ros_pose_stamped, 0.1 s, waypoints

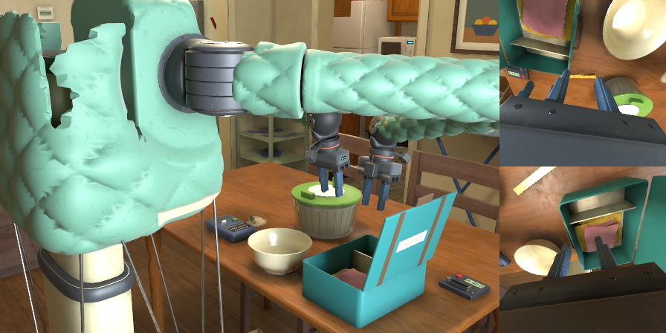R 606 -214 222, -17 0 -99, -3 -100 0, 42. L 530 -130 257, 17 -1 -98, 3 100 -1, 43. Base. Camera -487 -1027 720, 60 74 -28, 77 -63 -1
right_pose: {position: {x: 0.6056, y: -0.2138, z: 0.2224}, orientation: {x: -0.996, y: 0.013, z: 0.086, w: 0.001}}
right_gripper: {position: 0.0417}
left_pose: {position: {x: 0.5303, y: -0.1295, z: 0.2571}, orientation: {x: 0.013, y: 0.996, z: -0.004, w: 0.087}}
left_gripper: {position: 0.0429}
base: {forward: 0.0000, left: 0.0000, turn_left: 0.000}

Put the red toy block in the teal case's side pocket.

right_pose: {position: {x: 0.6328, y: -0.2140, z: 0.2228}, orientation: {x: -0.996, y: 0.014, z: 0.086, w: 0.000}}
right_gripper: {position: 0.0432}
left_pose: {position: {x: 0.5704, y: -0.0968, z: 0.2632}, orientation: {x: 0.012, y: 0.996, z: -0.004, w: 0.088}}
left_gripper: {position: 0.0449}
base: {forward: 0.0000, left: -0.0004, turn_left: 0.000}
